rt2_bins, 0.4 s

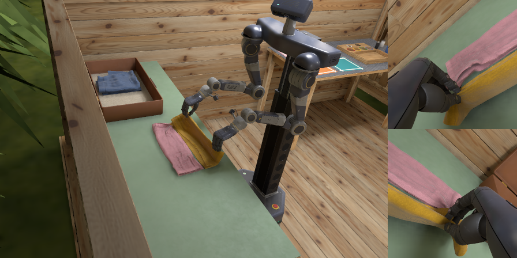R 450 -218 91, 22 -2 -98, 97 -6 22, 1, tips 16 42 123, 22 58 126, 5 58 125, -12 52 122, -28 54 109. L 459 108 93, 23 -1 -97, -97 7 -23, 0, tips 15 -40 125, 21 -56 127, 1 -52 125, -13 -47 122, -28 -49 109. Base. Camera 1305 1208 1165, -44 -69 -58, -87 48 9

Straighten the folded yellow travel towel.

0 112 130 110 127 118 128 254 128 128 128 128 128 128 128 128 128 128 128 128 128 128 128 110 130 111 128 120 128 255 128 128 128 128 128 128 128 128 128 128 128 128 128 128 128 128 128 128
